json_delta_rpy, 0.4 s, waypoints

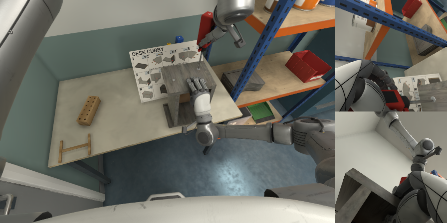R 585 -146 1097, 99 16 0, 0 0 100, 11, tips 16 32 134, 26 59 136, 8 60 135, -10 60 131. L 654 -203 1239, 39 40 -83, -67 74 5, 36, tips 14 -24 134, 27 -76 136, 8 -75 135, -11 -74 132. Base. Head -5 56. Camera 128 -10 1573, 55 -5 -83, -9 -100 0

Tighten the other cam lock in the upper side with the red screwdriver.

{"right": {"position": {"x": -0.7, "y": 0.1, "z": -0.4}, "rotation": {"roll": -0.1, "pitch": 0.1, "yaw": 0.0}, "grip": 0.00, "thumb": {"thumb_x": 8.8, "thumb_y": 55.5, "thumb_z": -35.1}, "index": {"index_x": -8.4, "index_y": -32.1, "index_z": -19.0}, "middle": {"middle_x": -3.0, "middle_y": -19.0, "middle_z": -10.9}, "ring": {"ring_x": -0.2, "ring_y": -9.2, "ring_z": -4.1}}, "left": {"position": {"x": 0.2, "y": 57.5, "z": 29.3}, "rotation": {"roll": -0.5, "pitch": -0.4, "yaw": 3.7}, "grip": 0.20, "thumb": {"thumb_x": 7.0, "thumb_y": -50.1, "thumb_z": -23.0}, "index": {"index_x": -5.0, "index_y": 30.8, "index_z": -12.0}, "middle": {"middle_x": -1.8, "middle_y": 13.7, "middle_z": -5.0}, "ring": {"ring_x": -0.2, "ring_y": 8.6, "ring_z": -3.1}}, "base": {"forward": 0.0, "left": -0.1, "turn_left": 0.0}}
